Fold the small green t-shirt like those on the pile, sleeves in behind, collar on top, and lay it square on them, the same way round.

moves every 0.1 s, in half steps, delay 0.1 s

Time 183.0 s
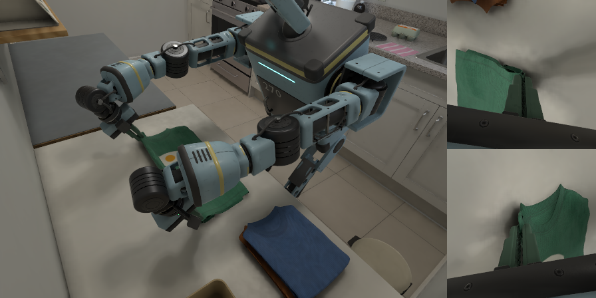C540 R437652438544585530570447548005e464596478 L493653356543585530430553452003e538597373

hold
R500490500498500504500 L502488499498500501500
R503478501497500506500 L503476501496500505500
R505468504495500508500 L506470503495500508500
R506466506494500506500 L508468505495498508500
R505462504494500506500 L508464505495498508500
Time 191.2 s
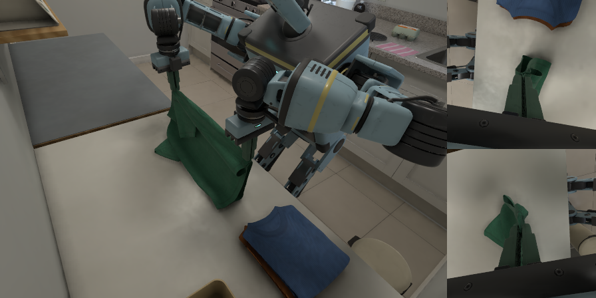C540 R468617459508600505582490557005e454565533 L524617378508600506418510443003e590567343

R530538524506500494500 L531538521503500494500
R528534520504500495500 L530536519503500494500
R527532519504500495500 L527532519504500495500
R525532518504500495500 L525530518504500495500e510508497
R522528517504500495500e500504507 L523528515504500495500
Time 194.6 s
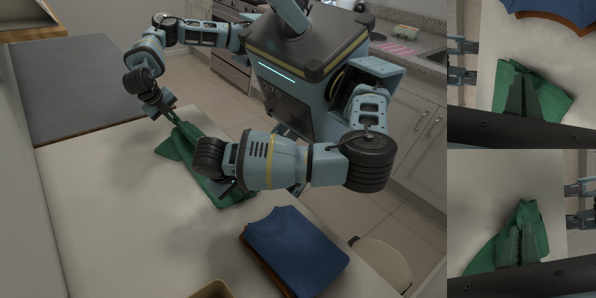C540 R465647457544584531569446548005e451584516 L522647376544584531431554452003e572586346

R475512485507500491500 L478512483507500491500e464510517
R474508483504500495500 L475510482
R474506483 L474506480
R473504481 L474506480
R473504481 L473504479499502498500
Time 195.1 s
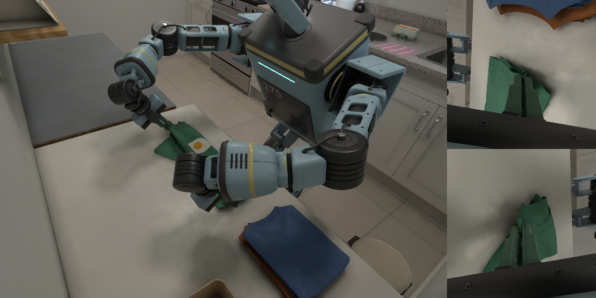C540 R458650452550580534566440545005e452589505 L514650371549580535434560454003e562589351

R473506481 L474504480
R474504483 L475504482
R476504484 L475504482498500501500
R477502485 L475502482
R478502487 L479502484
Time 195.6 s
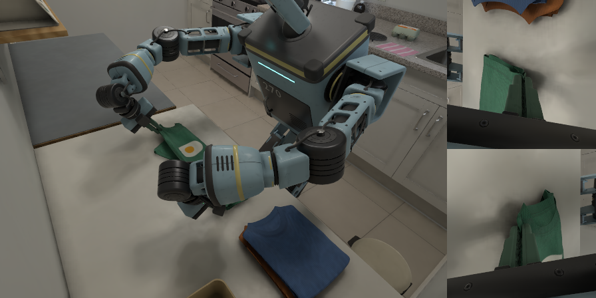C540 R451651447549580534566440545005e455591497 L507651366549580534434560454003e554592356

R478504487 L482502485498500501500
R480504486499500503500 L482502485
R481502488 L483502487
R485500490 L484502489498500501500
R486500492 L487502489
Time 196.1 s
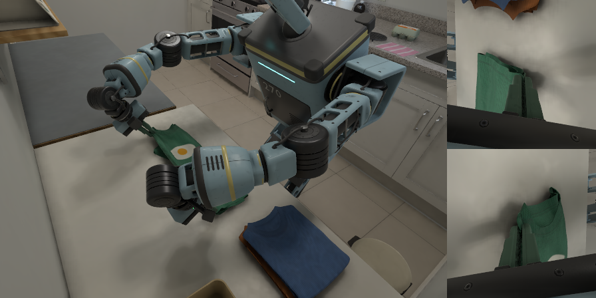C540 R445652443549581534567441545005e458593490 L501652362549580534434559454003e548593362

R492500495 L491502493
L498500497
hold
R498500501
hold
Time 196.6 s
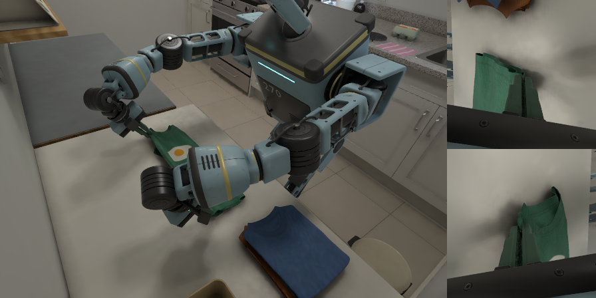C540 R444652442549581534567441545005e458593488 L500652361548581533434559454003e547594363

hold
R496500498498500501500 L496500498
R491500493 L491502493
R486502492 L488504491498502501500
R483504491499498503500 L486504488498500504500
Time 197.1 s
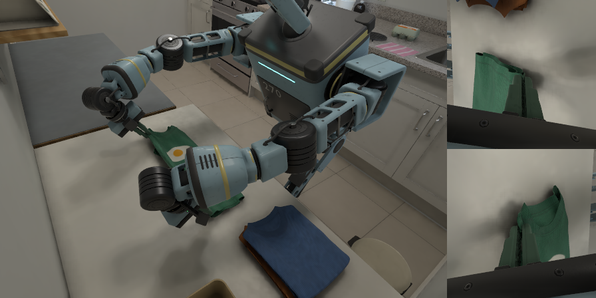C540 R443652441548581533567442546005e459593487 L499652360548581533434559454003e545594365

R485506490499498505500 L486502488498500504500
R485506490499500505500 L487504489498500504500
R486506492498500504500 L488506491496500505500
R490506494498500504500 L490506492
L494504494
